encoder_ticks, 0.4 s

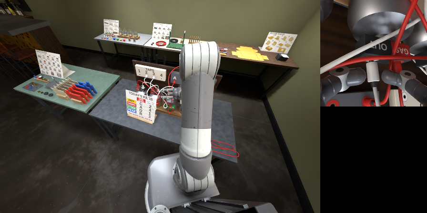R joints 3 29 -17 124 126 34 122, 684 -126 1002, 76 3 -65, 3 100 8, 23, tips 0 -24 158, 30 126 156, 0 22 160, -30 124 157. Torso joints 805. Base. Camera 15 142 1669, 62 -12 -77, -19 -98 0
2077,2382,1852,3460,3482,2438,3437,23,0,-24,158,30,126,156,0,22,160,-30,124,157,805,0,0,2048

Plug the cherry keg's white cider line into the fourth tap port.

2090,2374,1867,3449,3450,2396,3493,18,0,-20,158,30,125,157,0,17,160,-30,125,157,805,0,0,2048
